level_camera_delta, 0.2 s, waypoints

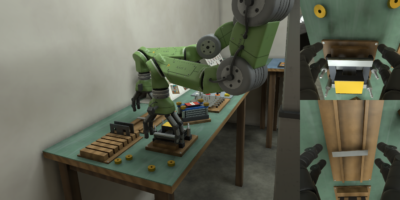R -42 401 1218, 1 100 0, 87 -1 -50, 106, tips 18 -61 147, 18 61 147, -18 61 147, -18 -61 147. L 21 400 889, 0 100 0, -86 0 50, 105, tips 18 61 146, 18 -60 147, -18 -60 147, -18 60 147. Base. Camera 464, -2 28 96, 100 7 0

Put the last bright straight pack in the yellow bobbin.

R501500501500500501501i500500500m500500500r500500500 L500499500500500500501t500500500i500500500m500500500r500501500 B500500500
